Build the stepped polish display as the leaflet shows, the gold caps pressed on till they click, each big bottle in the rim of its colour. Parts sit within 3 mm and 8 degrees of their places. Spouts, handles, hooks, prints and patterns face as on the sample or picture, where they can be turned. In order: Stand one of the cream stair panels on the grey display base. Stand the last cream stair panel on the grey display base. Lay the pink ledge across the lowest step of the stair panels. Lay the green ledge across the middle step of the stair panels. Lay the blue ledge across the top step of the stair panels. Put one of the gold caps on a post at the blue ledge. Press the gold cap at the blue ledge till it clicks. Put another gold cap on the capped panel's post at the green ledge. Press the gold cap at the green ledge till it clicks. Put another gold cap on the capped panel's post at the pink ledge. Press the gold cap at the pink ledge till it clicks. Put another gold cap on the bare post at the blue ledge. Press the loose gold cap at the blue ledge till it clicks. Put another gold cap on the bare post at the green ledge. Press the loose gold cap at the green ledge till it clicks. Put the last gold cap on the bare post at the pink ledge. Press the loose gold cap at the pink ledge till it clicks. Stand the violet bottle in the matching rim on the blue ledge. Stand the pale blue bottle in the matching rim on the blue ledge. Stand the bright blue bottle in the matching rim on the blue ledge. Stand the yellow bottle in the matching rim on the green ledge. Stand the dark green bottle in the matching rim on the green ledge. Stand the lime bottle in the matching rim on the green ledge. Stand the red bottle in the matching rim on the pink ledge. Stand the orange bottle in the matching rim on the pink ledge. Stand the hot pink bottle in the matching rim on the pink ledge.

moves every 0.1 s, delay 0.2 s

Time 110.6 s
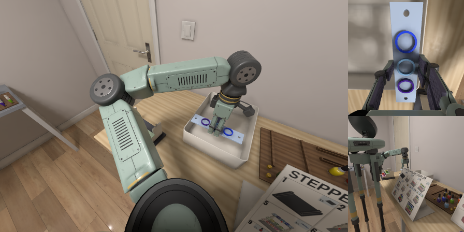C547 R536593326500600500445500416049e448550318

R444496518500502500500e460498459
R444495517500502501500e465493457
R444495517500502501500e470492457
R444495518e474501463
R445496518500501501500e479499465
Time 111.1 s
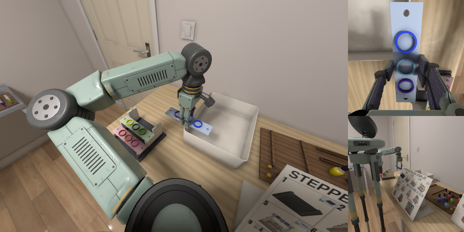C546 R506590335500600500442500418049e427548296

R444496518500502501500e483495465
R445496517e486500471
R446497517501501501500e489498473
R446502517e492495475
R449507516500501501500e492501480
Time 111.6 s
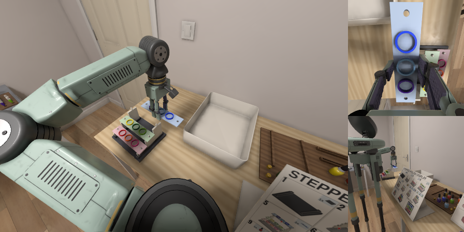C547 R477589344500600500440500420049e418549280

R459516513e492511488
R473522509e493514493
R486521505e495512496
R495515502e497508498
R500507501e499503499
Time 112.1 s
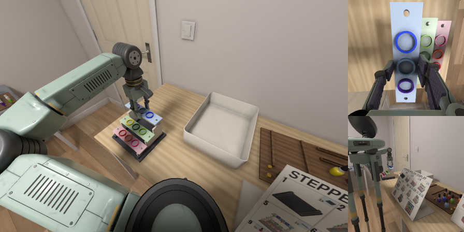C547 R458597350500600499439499421049e415553273

Re500500500
hold
hold
R500503500500500499500
R500506500
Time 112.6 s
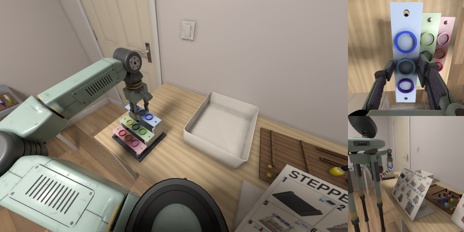C546 R458598351499600500439499421049e414553274

R500507500
R501508500
R501508500
R500508500
R500507500
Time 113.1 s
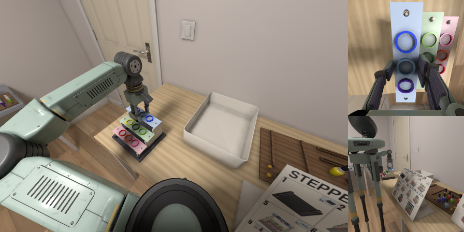C547 R459602351500600500439500421049e414555273

R500505500
R500502500
hold
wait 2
R500501500500500500511
hold
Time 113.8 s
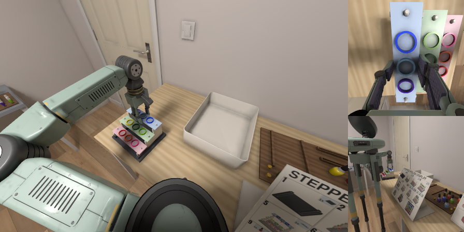C546 R459604351500600500439500421049e413557273

hold
hold
R500498500
R500492500
R501484500
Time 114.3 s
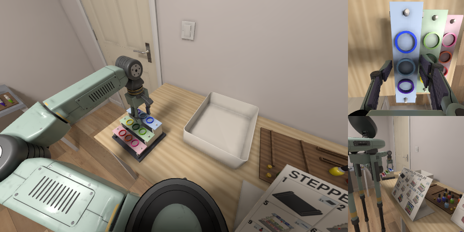C546 R459605351500600500439500421060e413557273

R505475498
R511470495
R524474490
R536483485500500500467
R544494480
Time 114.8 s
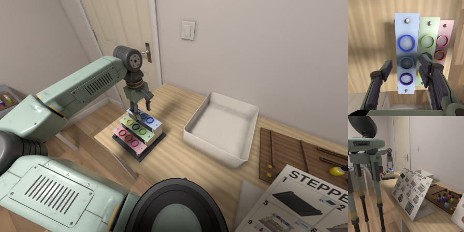C546 R464592348500600500439500421060e416550274

R549501478
R551505477
R552505477e511487516
R551505478e513486518
R552505477e516489524
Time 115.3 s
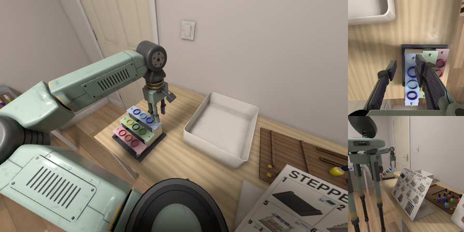C547 R486592338500600500439500421031e420544280

R551505478e516502533
R551505478e520502536
R551505478e524503539
R551505478e529503541
R552505477e535499541
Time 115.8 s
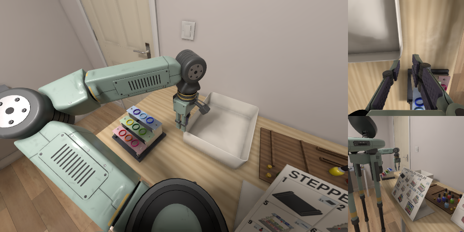C547 R515594325499600500439500420027e430542297

R551505477e539502541
R551504477e544503540
R551505478e549508540
R550505479e552502533
R552505478e557504531
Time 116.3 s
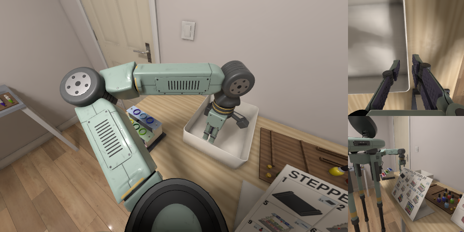C547 R542597313499600500439500420027e453543318

R550504478e558507527
R551504477e559502520
R551506478e559498513
R551507478e562508512
R549511479e559513509
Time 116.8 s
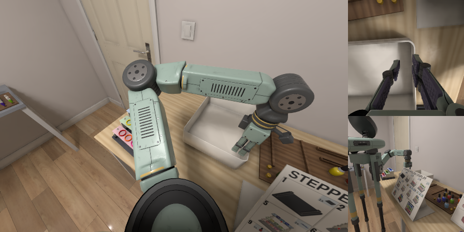C547 R567599302499600500439500420027e485543331

R548516479e557509503
R544521481
R538526484
R526529489
R516529494
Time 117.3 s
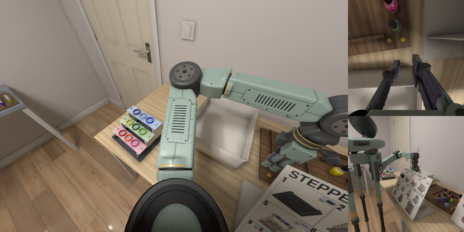C546 R591607291499600500439499420027e514548332

R507522499
R502515500
R500507500
hold
hold
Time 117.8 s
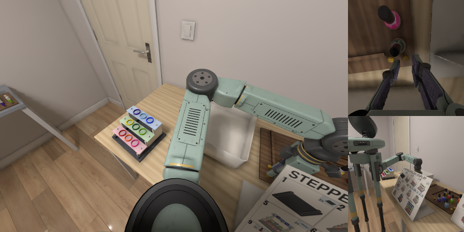C547 R598619288499600500439500420027e519553332

R500506500
R500512500
R499518500
R499519500
R500515500
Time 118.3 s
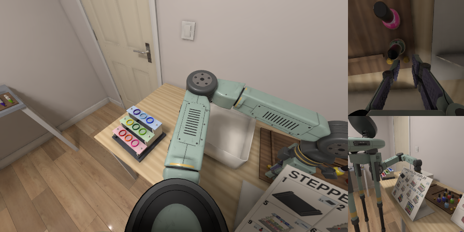C546 R598624289500600500439500420027e519555333

R500509500
R500504500
hold
hold
R500500500500500500473
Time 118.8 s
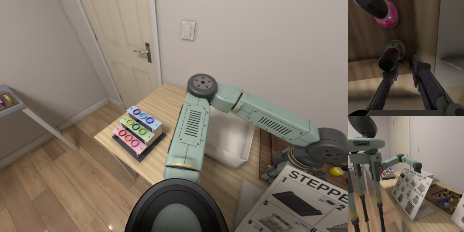C546 R598628288500600500439500420027e520557333

hold
hold
hold
hold
hold
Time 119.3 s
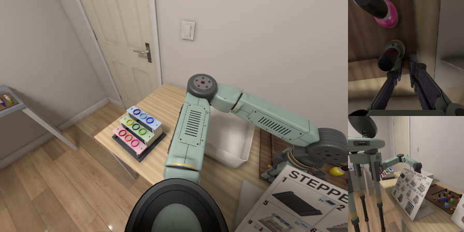C546 R598628288500600500439500421014e520557333

hold
hold
hold
hold
R500493500
R499485501
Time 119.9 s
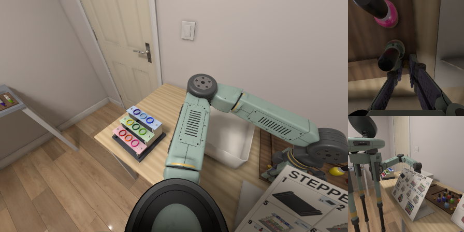C546 R598628288500600500439500420014e520557333

R494471503
R488461505
R478457508
R470461512
R462467515
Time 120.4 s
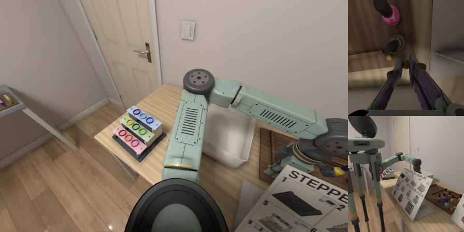C546 R594615290500600500439500420014e512549333

R456472517500499501500
R452477519
R452482519500499501500e447503496
R452486519500499501500e446508494
R450489520500498501500
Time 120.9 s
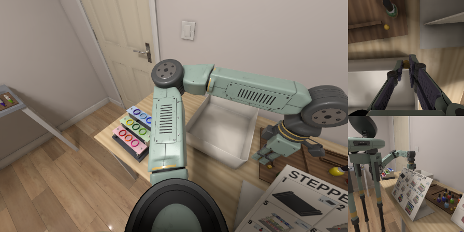C546 R572599299501600501440501420014e486546332

R449491521
R449493520499499501500
R449495520499499501500e446507476
R449496520500498501500e445499468
R448497520e445494460
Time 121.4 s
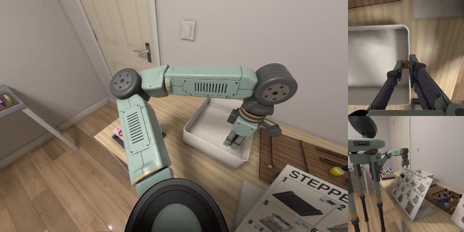C546 R546593309501600500442500418014e456551324

R449497520500499501500e451497459
R448497521500499501500e456497456
R449497521500498501500e461498456
R450498520e466495454
R449498520e471496455
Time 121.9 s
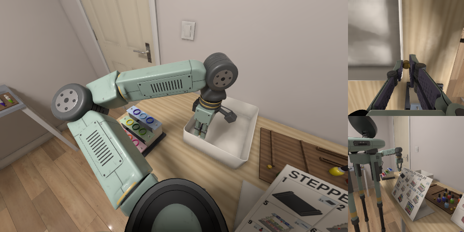C547 R516592321500600500445500417014e430550302

R448497520500499500500e475502459
R448497520e480497459
R451499520501499501500e485498466
R453501519e489496469
R461507516500499501500e493494475
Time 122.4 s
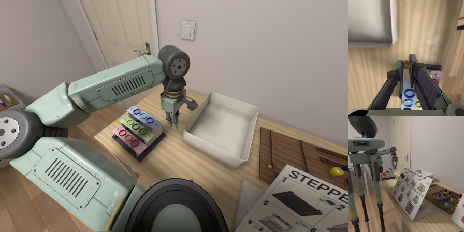C546 R490591331501600500446500416014e418549280

R472513512e495499484
R485514506
R494511503
R499506501
R501502500
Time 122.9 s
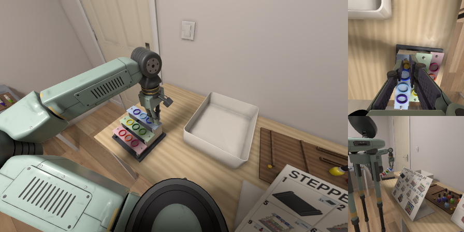C547 R477595336500600500447500415014e415550272

hold
hold
R500503500
R500506501501500500500
R500507501
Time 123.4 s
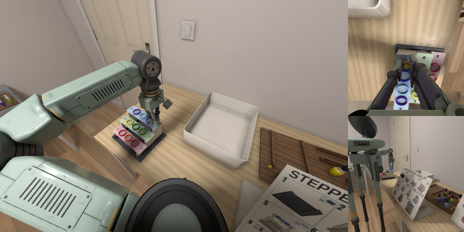C546 R477597337500600500447500415014e415550273

R501508500
R500507499
R500506500
hold
hold
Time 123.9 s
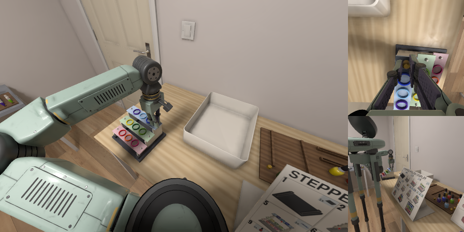C547 R477600337500600501447500415014e414552272

hold
R500501500500500500510
R500501500500500500507
R500500500
hold
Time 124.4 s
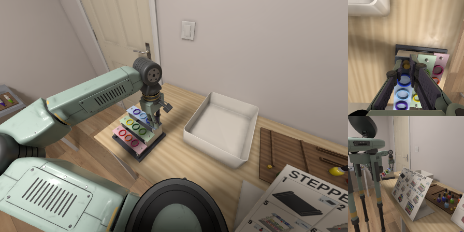C546 R477601337500600501447500415021e414552272

R500496500
R500489500
R499487499
R498492496
R497497495
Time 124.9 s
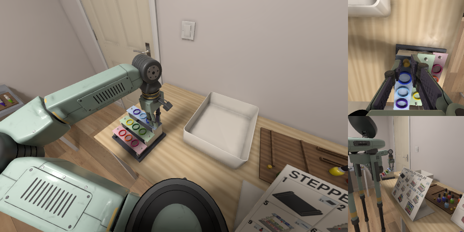C546 R477597337500600501447501415021e415551272

hold
hold
R500500500500500500479
hold
R500500500
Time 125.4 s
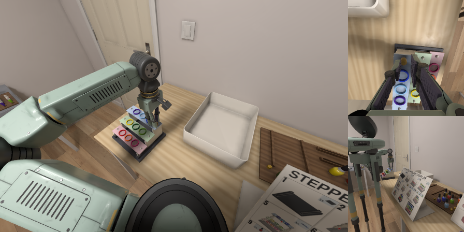C547 R476596335500600501447500415021e414551271

hold
hold
hold
R500501500
R500503500
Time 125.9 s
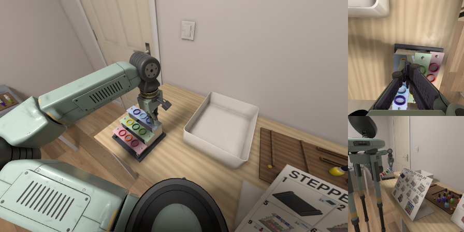C546 R476596335500600501447501415000e414551271

R500506500
R500509500
R500512500
R500516500
R500519501
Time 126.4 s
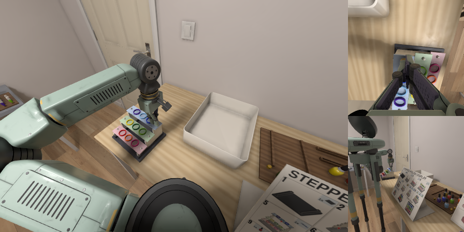C546 R476598336500600502447501415000e414552271

R500519501
hold
hold
R500511501499500500500
R501503500500500500500
R505493499
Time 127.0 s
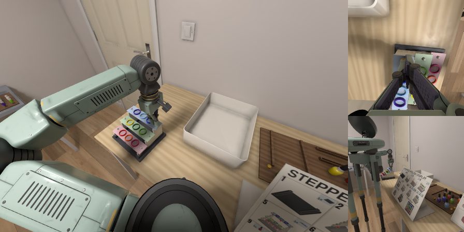C546 R476598336500600502447502415000e414552271

R513483497
R528482492500504500500
R541491488500508500525
R551499485500513500500
R552503485499516500500e517489533
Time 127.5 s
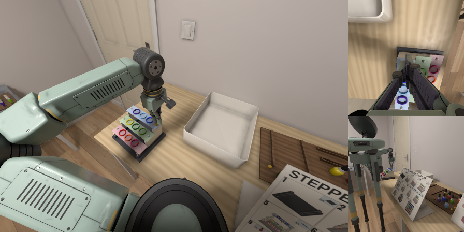C546 R487592332500600503442502419000e417547276

R551504485499518500500
R549504485499519500500
R545504487500519499500
R543504487500520499500
R542504487500520499500
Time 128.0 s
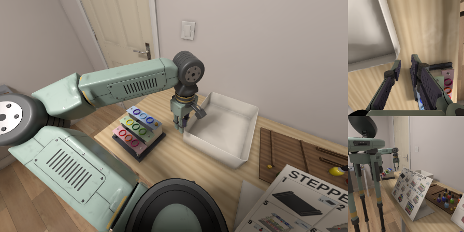C547 R511594325500600502421501438025e428543294

R540504488499519500500
R541504488499519500500
R539504489500519500500e533505534
R539504489500519499500e536514536
R539503489500519499500e538512532
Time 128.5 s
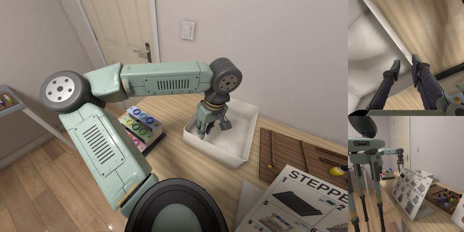C547 R533596318500600501405500470025e445542312

R539503489500519500500
R539503488500519500500
R539504488500519500500
R541504488500519500500
R542504488500519500500
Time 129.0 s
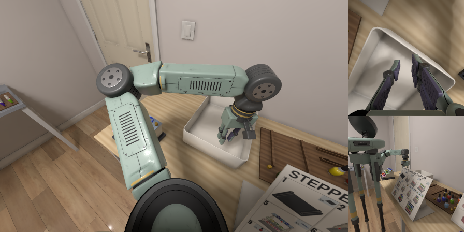C546 R553597312500600501400500504025e466544326

R543504488500519499500
R545505487500519499500
R547506486500519500500
R549510485500518500500
R550514485500517499500
